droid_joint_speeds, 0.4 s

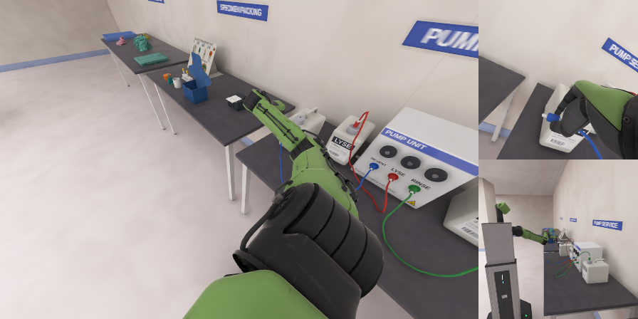R joints 20 60 79 -101 88, 407 -699 185, 1 -33 -94, -34 -89 31, 5, tips 16 32 124, 16 60 126, 6 45 63, -10 43 56. Torso joints 686. Base. Head -50 48. Camera 101 -61 640, 43 -51 -74, -77 -64 0

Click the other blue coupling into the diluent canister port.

[0.20, 0.15, -0.12, -0.04, -0.93, 1.00, 0.000, 0.000, 0.000, 0.000, 0.000, 0.000, 0.000, 0.000, 0.000, 0.000, 0.000, 0.000, 0.000, 0.000, 0.000, 0.000, 0.00, 0.00]
